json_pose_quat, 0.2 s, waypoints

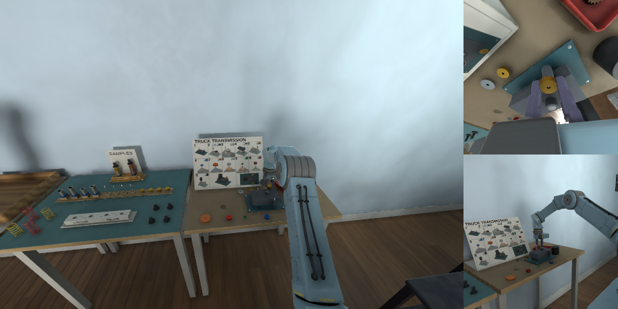R 711 -100 877, 1 0 -100, -41 -91 0, 23. Camera 30 174 1488, 86 -10 -51, -11 -99 0
{"arm": {"position": [0.711, -0.100, 0.877], "rotation": [0.001, -0.977, 0.212, -0.004], "gripper": 0.023}}

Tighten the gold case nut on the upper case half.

{"arm": {"position": [0.714, -0.104, 0.877], "rotation": [0.004, -0.891, 0.454, 0.001], "gripper": 0.000}}
